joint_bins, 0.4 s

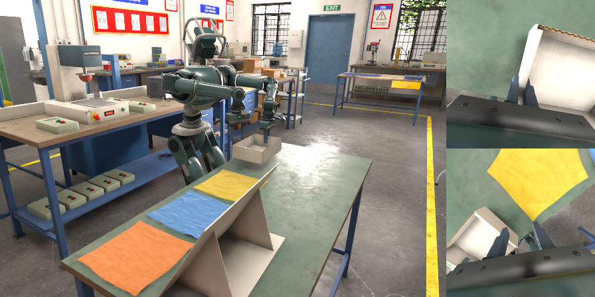R joints 113 61 -117 101 -80 81 -113, 458 -332 185, 0 0 -100, -51 -86 0, 50. L joints 87 10 -102 81 90 -78 70, 469 -7 83, -1 0 -100, -1 -100 0, 9. Torso joints 402. Base. Camera 1128 -1545 621, -49 80 -33, 85 53 1

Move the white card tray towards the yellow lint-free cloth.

128 128 128 128 128 128 128 116 114 117 124 109 119 137 123 16 128 128 128 128
